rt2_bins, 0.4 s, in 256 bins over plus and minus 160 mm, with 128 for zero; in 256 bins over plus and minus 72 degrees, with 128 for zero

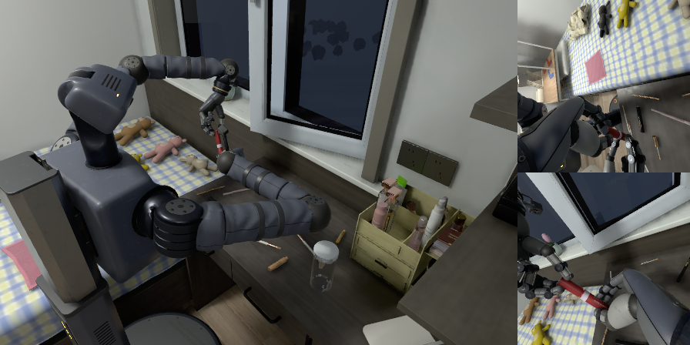R 498 73 209, 11 87 -47, 96 -22 -17, 12, tips 15 31 124, 23 57 126, 6 58 125, -10 43 56, -22 42 51. L 518 123 281, -26 -51 -82, 51 -79 33, 10, tips 15 -32 124, 24 -58 125, 6 -57 125, -10 -41 59, -21 -40 53. Base. Camera -239 -703 880, 63 52 -57, 64 -77 0

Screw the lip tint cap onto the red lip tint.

0 129 128 127 131 134 138 255 128 128 128 128 128 128 128 128 128 128 128 128 128 128 128 128 128 128 121 105 94 255 127 128 128 128 128 128 128 128 128 128 128 128 128 127 127 128 128 128
